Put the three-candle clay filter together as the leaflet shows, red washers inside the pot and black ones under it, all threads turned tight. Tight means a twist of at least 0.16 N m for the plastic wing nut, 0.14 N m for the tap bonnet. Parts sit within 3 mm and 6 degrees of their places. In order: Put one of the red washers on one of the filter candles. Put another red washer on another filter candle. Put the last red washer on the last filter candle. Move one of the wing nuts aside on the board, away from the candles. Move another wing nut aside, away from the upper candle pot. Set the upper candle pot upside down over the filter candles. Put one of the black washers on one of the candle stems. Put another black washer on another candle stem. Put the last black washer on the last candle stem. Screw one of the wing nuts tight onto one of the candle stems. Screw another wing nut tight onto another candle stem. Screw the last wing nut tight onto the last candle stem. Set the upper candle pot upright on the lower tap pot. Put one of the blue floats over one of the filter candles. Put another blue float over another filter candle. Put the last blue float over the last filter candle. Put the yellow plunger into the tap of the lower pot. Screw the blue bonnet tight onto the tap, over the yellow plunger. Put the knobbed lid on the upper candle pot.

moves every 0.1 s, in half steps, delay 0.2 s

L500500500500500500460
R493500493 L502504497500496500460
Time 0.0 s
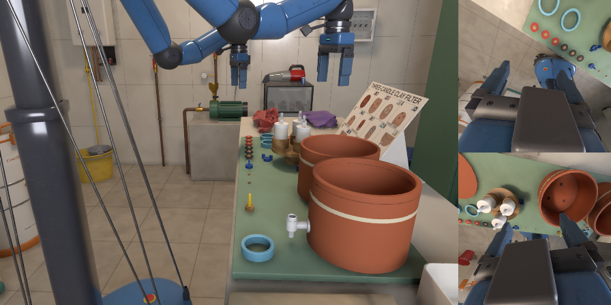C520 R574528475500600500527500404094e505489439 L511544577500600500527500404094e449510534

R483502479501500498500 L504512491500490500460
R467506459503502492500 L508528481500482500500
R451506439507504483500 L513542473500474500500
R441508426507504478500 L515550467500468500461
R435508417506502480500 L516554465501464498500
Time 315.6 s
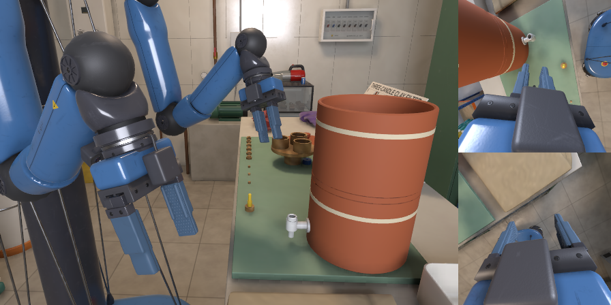C520 R481561331530594483458497409075e411554378 L523555421516589457419537546024e458553475

L468578520511484531500
L469574518512486529500
L478558512510490521500
L490538505505496510500
L496518502502498504500
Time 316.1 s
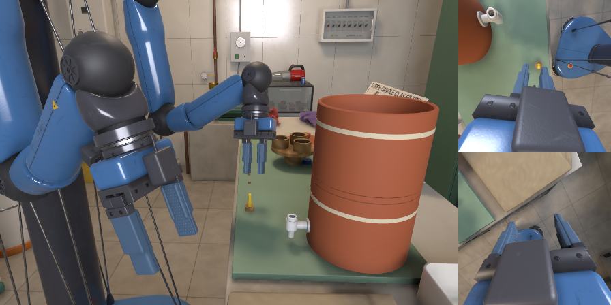C520 R481561331530594483458497409075e411554378 L514578426494595468406505534024e452554478

hold
hold
L500502500500494500500
L500504500500488500500
L499504502500480500500
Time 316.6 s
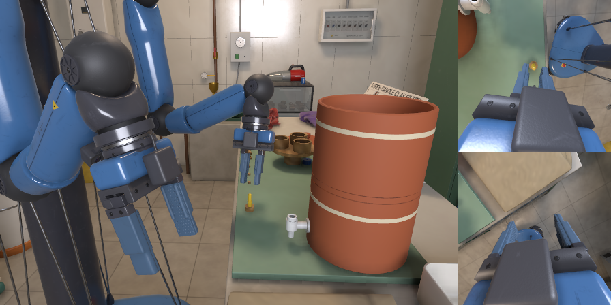C520 R481561331530594483458497409075e411554378 L513583427490595471405500531024e451554478

L497508501500474500500
L497516501500474500500
L500522500500480500500
L500530500500488500500
L500534500501494498500
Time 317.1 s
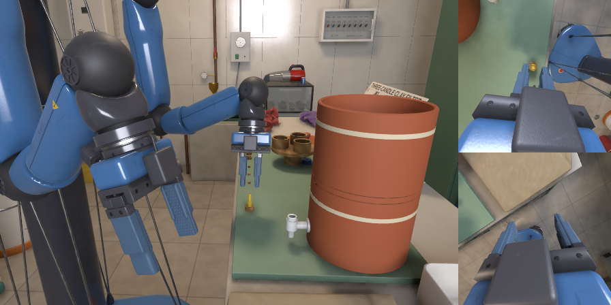C520 R481561331530594483458497409075e411554378 L512586427496595469401500513024e447554480

L500528500
L500516500
L500506500
hold
hold
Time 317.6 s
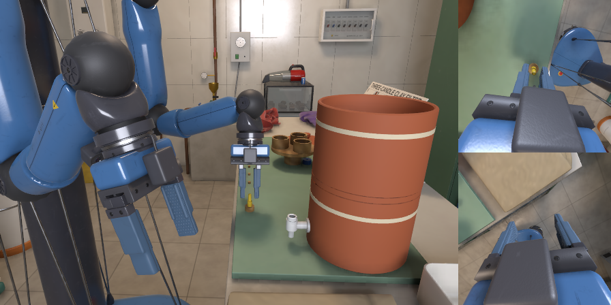C520 R481561331530594483458497409075e411554378 L512593427498595470400500507024e445555482

L500500500500500500476
hold
hold
hold
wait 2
L500498500
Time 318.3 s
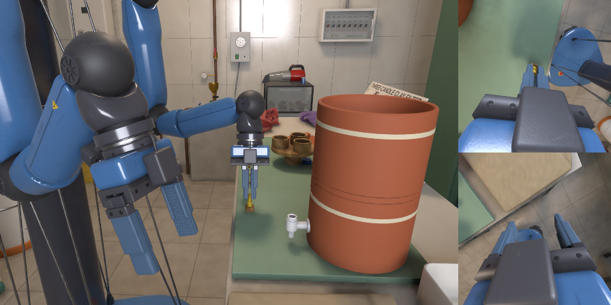C520 R481561331530594483458497409075e411554378 L512593427498595470400500507007e445555482

L500488500
L500476500
L502460497500494500500
L505444492503488499500
L510430485506482499500
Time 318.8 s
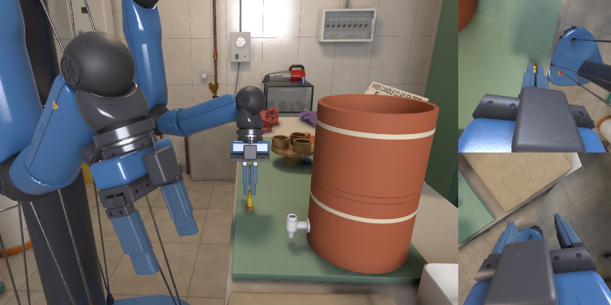C520 R481561331530594483458497409075e411554378 L513590427498595470400500506007e445555481

L514422478507476497500
L516424475502472494500
L518428473496470488500
L518430473492470483500
L519430472489470483500
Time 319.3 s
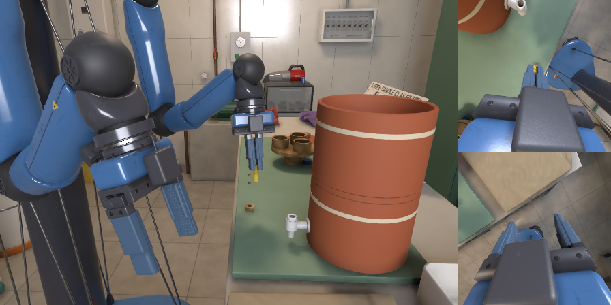C520 R481561331530594483458497409075e411554378 L516570422509596473401505484007e453554476

L523436465490470486500
L527446458493470488500
L531470449499470494500
L532496444504470501500
L528518449510470507500
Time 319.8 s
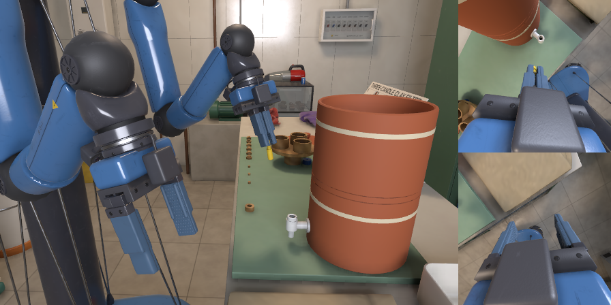C520 R481561331530594483458497409075e411554378 L523553412530591472412515455007e459552469

L524536456512470510500
L520548463515472510500
L516556468513474509500
L517560470506474502500
L516558472502478494500
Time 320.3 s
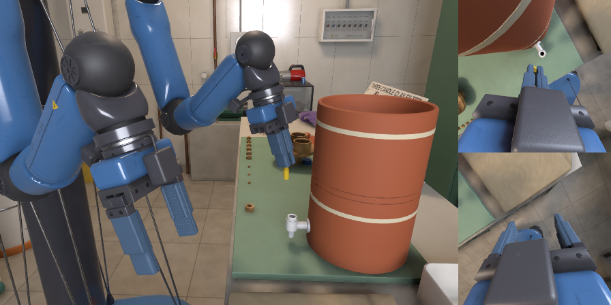C520 R481561331530594483458497409075e411554378 L530562399528596492427516434007e467547456

L510544481501486496500
L505530489497486498500
L502516497488462500500
L500504500478436500500
L499498502476426501500
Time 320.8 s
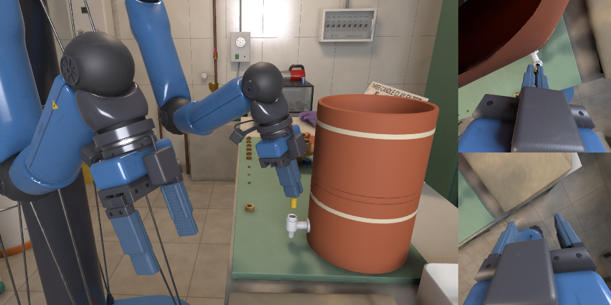C520 R481561331530594483458497409075e411554378 L533574393531595498442517420007e468546452

L499500502477428502500
L500500500484456502500
L500498500494486501500
hold
hold
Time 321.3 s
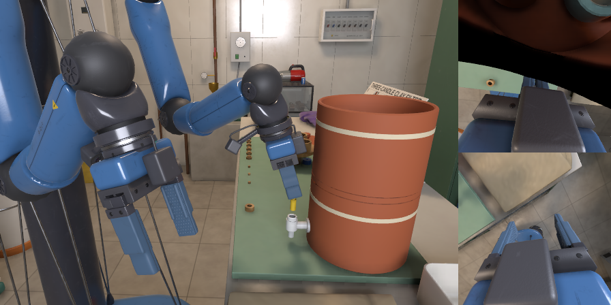C520 R481561331530594483458497409075e411554378 L533574393531595498493500400007e467546453

L500508500
L500514500
L499516502501498498500
L497516501
L498514499
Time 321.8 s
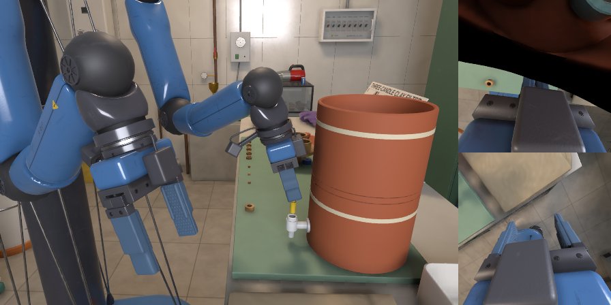C520 R481561331530594483458497409075e411554378 L533576393531595498493500400007e467546453

L500510500
hold
hold
hold
L500506500
L500512500
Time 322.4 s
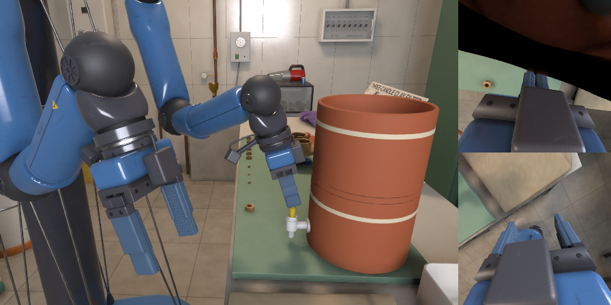C520 R481561331530594483458497409075e411554378 L533579393531595498494501400007e466547454

L500516500
L500520500
L499518502
L499514502500500500521
L500508500
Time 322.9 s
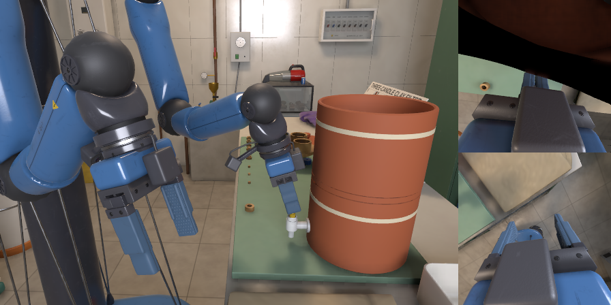C520 R481561331530594483458497409075e411554378 L533583393531595499494501400007e466547454

hold
hold
hold
hold
hold
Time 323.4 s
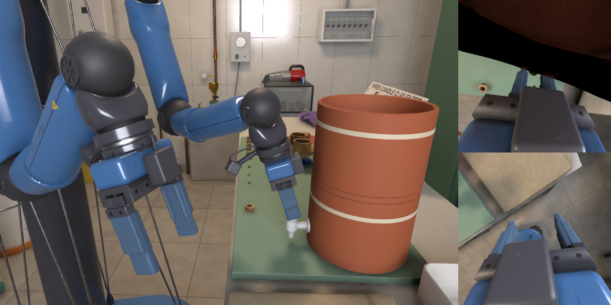C520 R481561331530594483458497409075e411554378 L533585393531595499494501400028e465547455

hold
L497488501
L492478504499500502510
L485470519499500504500
L481468540503502507500
L481474566504502512500
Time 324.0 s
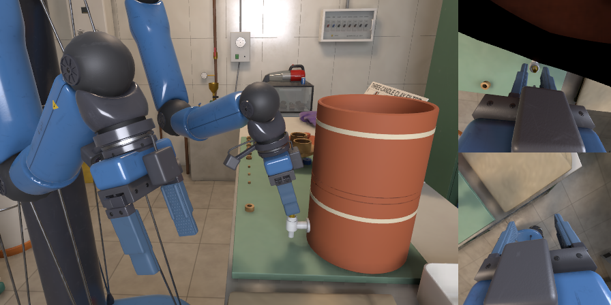C520 R481561331530594483458497409075e411554378 L532582394530595498494500400028e465547455

L479482587506502516500
L480488599503504514500
L481492602499504509500
L483492603495504504500
L484492604496504499500
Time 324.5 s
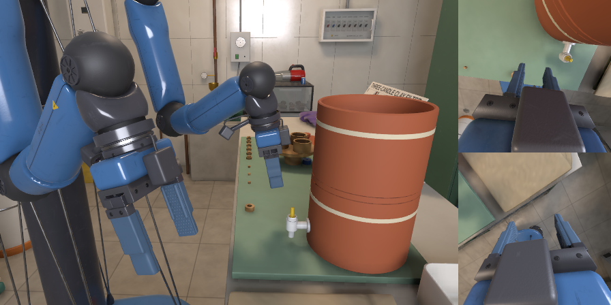C520 R481561331530594483458497409075e411554378 L526576416520598499491501400038e462551464

L484492604498504496500
L485492603501504496500
L484492604503504495500
L485492607506502494500
L485492607510502495500
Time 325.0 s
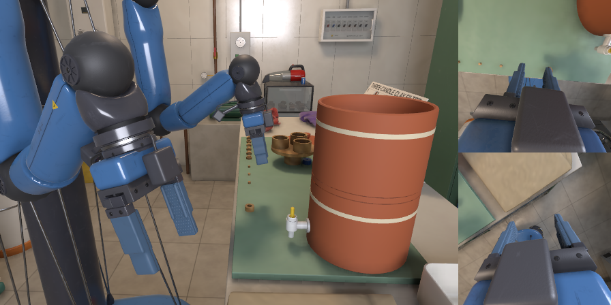C520 R481561331530594483458497409075e411554378 L522573445522598495486498401038e449554479

L485492607517504497500
L485490610521504497500
L485490610524504499500
L484492612529504503500
L484492612534504506500
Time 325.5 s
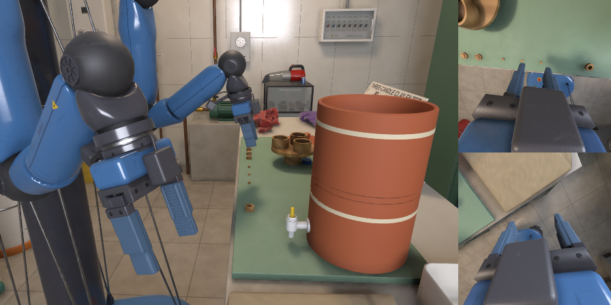C520 R481561331530594483458497409075e411554378 L517571474525597507483511402038e436554485

L485490607538506508500
L484490602537506512500
L484490594535504516500
L484490590533504519500
L485490586531504522500
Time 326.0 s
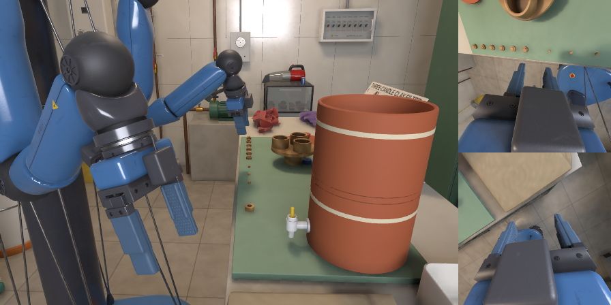C520 R481561331530594483458497409075e411554378 L512568503519592535476538411038e432554483

L486490584528502526500
L484490583527502528500
L482490582525500531500
L482490582521498533500
L482490582516496534500
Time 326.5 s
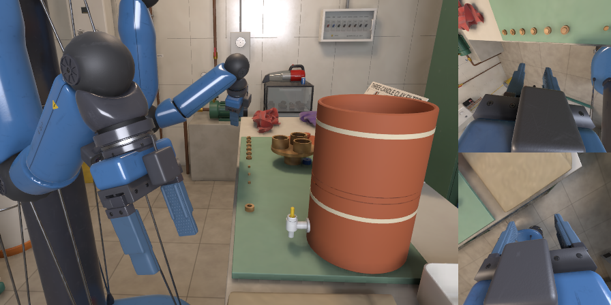C520 R481561331530594483458497409075e411554378 L507566527499582557462553424038e437554482

L481488583513496535500
L482488586510494535500
L482488586506490538500
L481488588503488535500
L480488589499488535500
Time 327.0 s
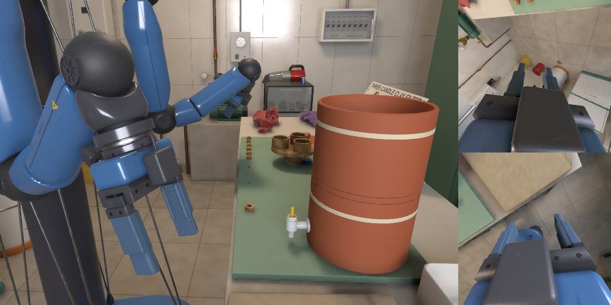C520 R481561331530594483458497409075e411554378 L502563550471570565449546427038e449554485

L477488593497486534500
L478488596495484533500
L480486597492482531500
L480486599490480529500
L480486599490478529500
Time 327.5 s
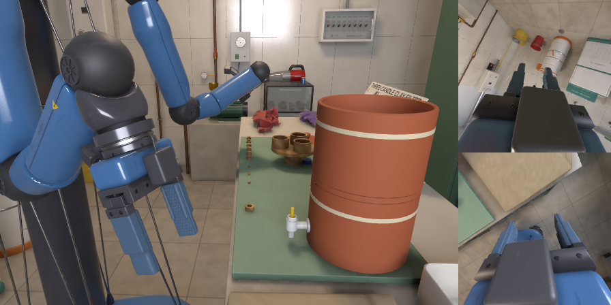C520 R481561331530594483458497409075e411554378 L495560575441558556448526419038e465551497

L480486597490478527500
L481486595491478525500
L482486586493480522500
L486486577495484518500
L488488562497490515500
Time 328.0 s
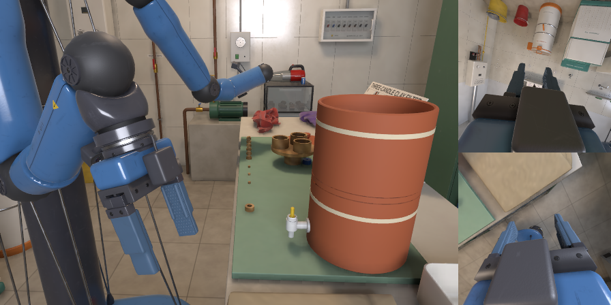C520 R481561331530594483458497409075e411554378 L489557601417544535463505407038e481537521

L492492545499496509500
L497496527501502506500
L501496510502502501500
hold
L500498500
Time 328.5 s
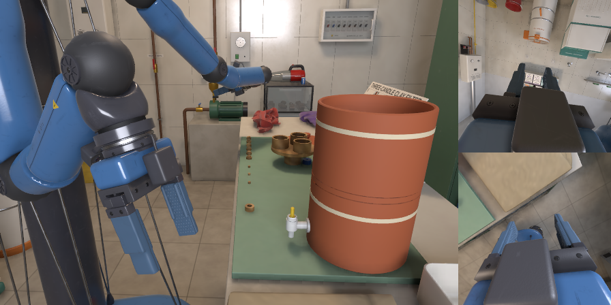C520 R481561331530594483458497409075e411554378 L487555613411536529469500405038e488522536

hold
B502499495
B506495485
B510490472
B514485460
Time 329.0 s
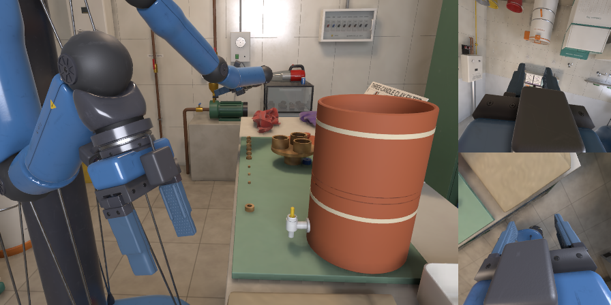C520 R480561330530594482457497410075e411554378 L489555612412536530468500405038e488522535

B519480449
B522477440
B524474433
R498500499 B525473429
B525472427
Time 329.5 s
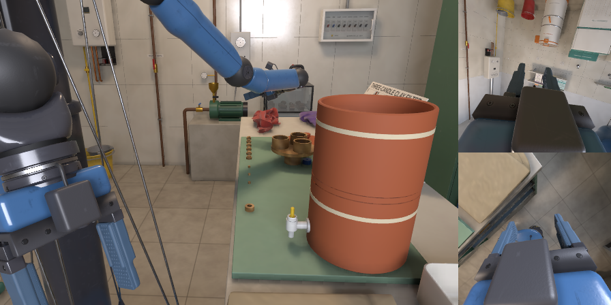C520 R463561305526594477440497420075e405554366 L525555580419536546451500413038e508522509

B524473428
B523474432
B522477437
B519480445
B516484456
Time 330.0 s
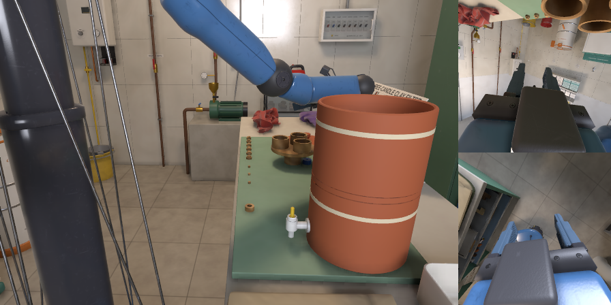C520 R431561275519594471421497439075e391554350 L565555523434536566429500430038e529522459

B512488468
B507493481
hold
hold
hold
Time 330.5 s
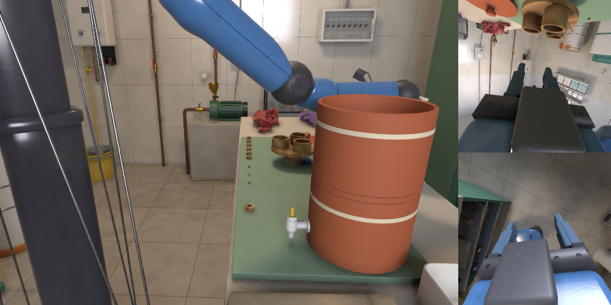C520 R413562263515594469414498449075e382554342 L578554493444536574421501439038e535522429

hold
hold
hold
hold
hold
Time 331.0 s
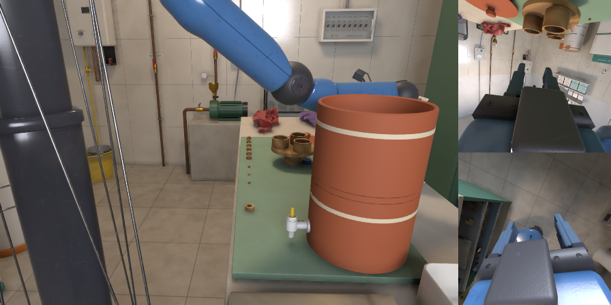C520 R414561264515594469414497449075e382554342 L578555494443536574421500439038e535522429

hold
hold
R500508500e500508500 L500508500e500508500
R498522499e500522500 L498520499e500522500
R500532500e500534500 L498532499e500534500
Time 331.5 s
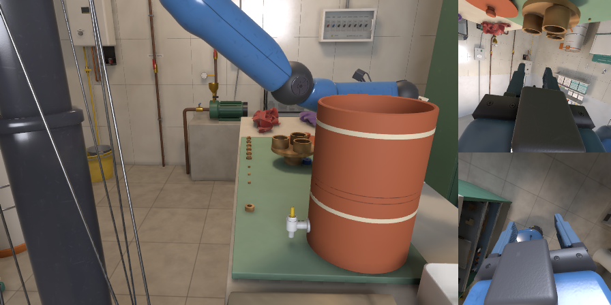C520 R414561264515594469414497449075e382554342 L578555494443536574421500439038e535522429

R500542500e499538502 L500542500e500538500
R500550500e497540508 L502550501e503536499
R500546500e499540504 L502546501e502536501
R500538500e500540500 L500538500e500540500
R500538500e501540498 L498538499e500542500
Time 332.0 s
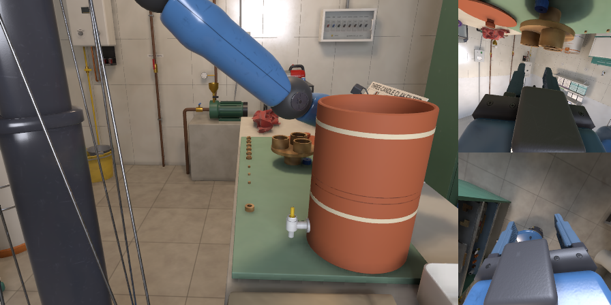C520 R413573264515594469414497449075e382563343 L578566494443536574421500439038e535531429

R500538500e500540500 L498540499e500540500
R500540500e500540500 L500540500e500538500
R500540500e500540500 L500538500e500540500
R500538500e500540500 L500538500e500540500
R500538500e501540498 L500538500e500540500
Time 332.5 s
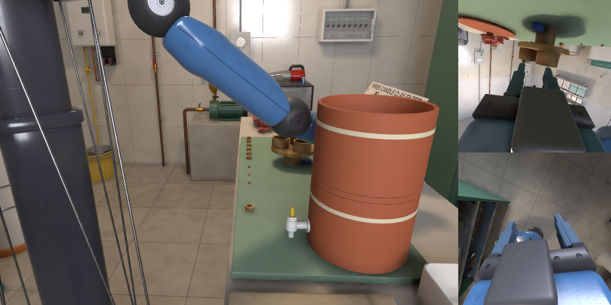C520 R414584264515594469414497449075e382574344 L578577494443536574421500439038e535542429

R498538499e501540498 L500538500e500540500
R498538499e501540498 L500538500e500540500
R500540500e500540500 L500540500e500540500
R500538500e500540500 L500538500e500540500
R500532500e501540496 L500532500e498542499
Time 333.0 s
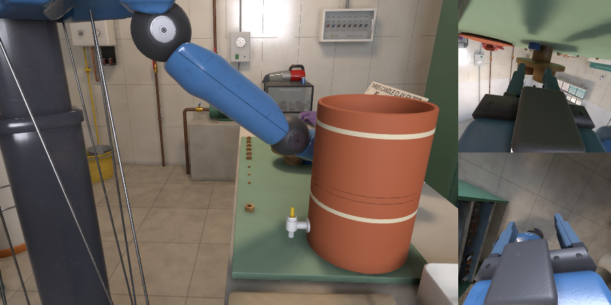C520 R413595264515594469414497449075e382585343 L578588494443536574421500439038e535553429

R500520500e503534492 L500520500e497538501
L500508500
hold
hold
hold
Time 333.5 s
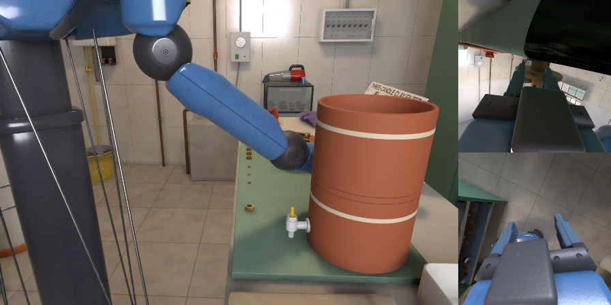C520 R414601264515594469414497449075e382594342 L578594494443536574421500439038e535562429

hold
L495504508
L491506518500498500500
L487510527
R499500502 L484512532500498500500
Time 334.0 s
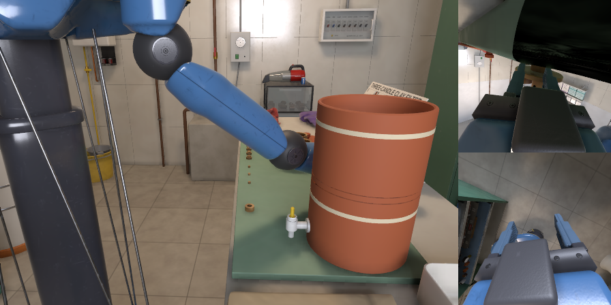C520 R414601264515594469414497449075e382594342 L577595495443536574421500439038e535562430

L481510533
L481508528
L482506524
L481504521
L485502519
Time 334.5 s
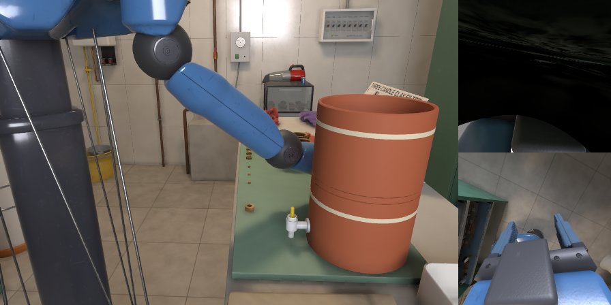C520 R413601264515594469414497449075e382594342 L573598503442536573422500438038e533563434

L487502516
L490502512
L493502507
L498500503
hold
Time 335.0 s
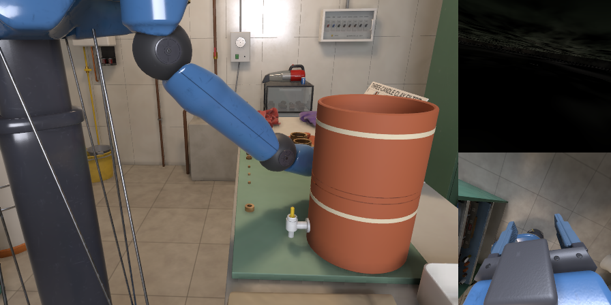C520 R413601264515594469414497449075e382594342 L569598508442536573422500438038e530566435

L500498500500500500488
hold
hold
hold
hold
L502500497
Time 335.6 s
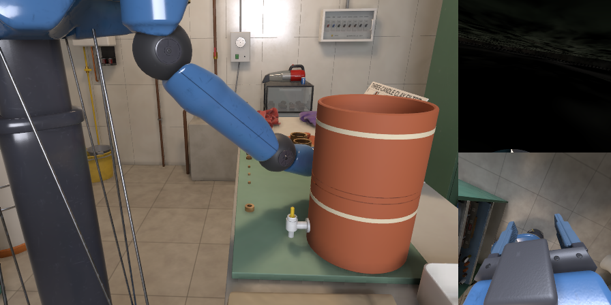C520 R413601264515594469414497449075e382594342 L569598508442536573422500438029e529566436

L507498493500500500496
L514496483
L519494474
L523492465
L526490460500504500500
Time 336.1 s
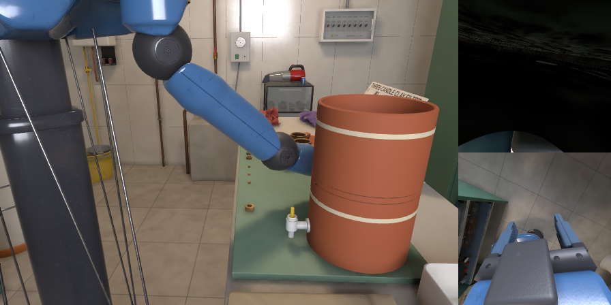C520 R413601264515594469414497449075e382594342 L571598505442536573422500438029e531565435

L523494453500510500500
L517498452500514500500
L512498460502512501500
L508498474502508501500
L503500488500504500500
